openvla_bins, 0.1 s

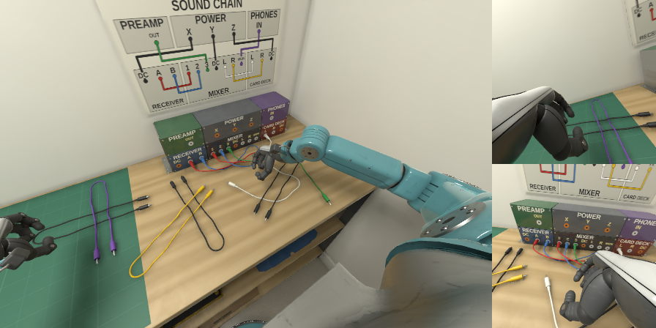R 28 30 597, -50 75 43, -24 -59 77, 12, tips 18 28 106, 17 66 108, 7 44 74. L -436 155 402, 5 29 96, 74 64 -23, 12, tips 17 -28 107, 17 -66 108, 6 -44 74. Base. Head -31 45. Camera 512, 0 -71 -71

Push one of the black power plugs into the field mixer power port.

133 134 124 129 111 115 32 128 128 128 128 128 128 128 128 128 128 128 128 128 128 128 31 128 128 128 128 128 128 128 128 128 128 128 128 128 128
